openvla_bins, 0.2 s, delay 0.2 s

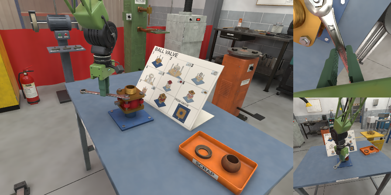R -173 -9 708, -5 89 45, -26 42 -87, 19. Base. Camera 466, 5 -88 -48

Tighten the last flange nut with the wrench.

128 128 128 128 128 128 0 128 128 128
